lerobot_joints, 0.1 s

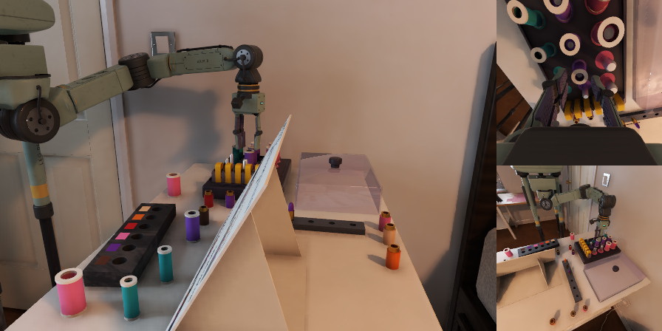R joints -71 107 88 82 -106 -95 -86, 727 274 126, 0 0 -100, 96 -28 0, 42. Torso joints 591. Base. Camera 925 -797 377, -18 94 -28, 98 18 -1
{"j1.pos": -71.3, "j2.pos": 106.6, "j3.pos": 87.6, "j4.pos": 82.2, "j5.pos": -106.4, "j6.pos": -94.5, "j7.pos": -85.6, "grip.pos": 35, "t1.pos": 590.8, "forward.pos": 0.0, "left.pos": 0.0, "turn_left.pos": 0.0}

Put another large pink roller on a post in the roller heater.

{"j1.pos": -74.5, "j2.pos": 109.4, "j3.pos": 85.5, "j4.pos": 87.6, "j5.pos": -109.5, "j6.pos": -95.0, "j7.pos": -89.0, "grip.pos": 35, "t1.pos": 589.7, "forward.pos": 0.2, "left.pos": -0.1, "turn_left.pos": 0.0}
